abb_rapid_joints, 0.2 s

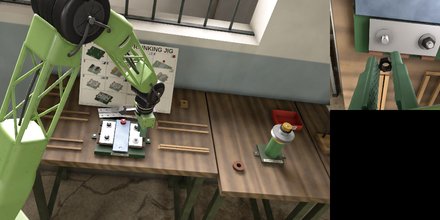R joints 0 23 125 0 32 -154, 658 1 82, 0 0 -100, 44 90 0, 18. Torso joints 539. Base. Camera 17 -529 1003, 60 42 -68, 67 -73 15
MoveAbsJ [0.0,22.8,124.7,0.1,32.3,-154.2], vmax, fine, tool0;
g_MoveTo 18.1;
Set_torso [538.6];
Set_base [0.0,0.0,0.0];

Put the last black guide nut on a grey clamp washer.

MoveAbsJ [-1.1,22.0,126.2,0.8,31.9,-165.8], vmax, fine, tool0;
g_MoveTo 6.5;
Set_base [0.2,-0.1,0.0];
